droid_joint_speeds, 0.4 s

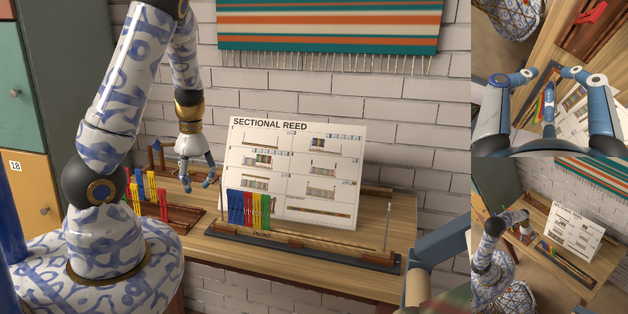R joints 19 25 45 124 -25 43 23, 394 123 167, -5 -1 -100, 94 34 -5, 42, tips 0 -29 147, 25 15 146, -25 14 146. Torso joints 585. Base. Camera -251 -632 664, 67 63 -39, 67 -74 -3

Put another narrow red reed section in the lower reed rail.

[-0.66, 0.11, -0.08, -0.13, -0.09, -0.05, 0.62, 0.70, 0.000, 0.000, 0.000, 0.000, 0.000, 0.000, 0.000, 0.000, 0.000, 0.000, 0.000, 0.000, 0.000]
